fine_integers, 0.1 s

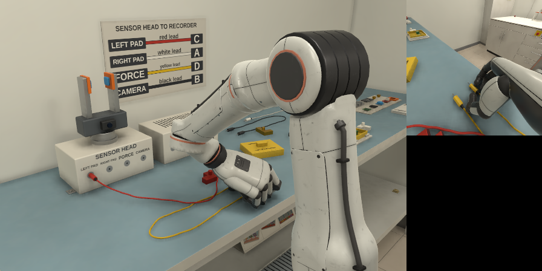R 358 -380 -2, 14 -49 -86, -96 -27 0, 14, tips 24 42 154, 25 92 156, 9 62 105, -14 57 94, -30 55 85. Base. Camera 9 413 488, 51 -79 -35, -84 -54 -1
35795,-37986,-192,21941,-16654,6009,1423,2418,4152,15370,2482,9221,15591,888,6189,10535,-1374,5696,9428,-2993,5526,8480,0,0,0

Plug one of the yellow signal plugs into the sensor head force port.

35726,-38015,-428,21953,-16680,5924,1429,2384,4140,15422,2394,9223,15630,880,6130,10505,-1377,5703,9357,-2960,5516,8484,-5,5,0
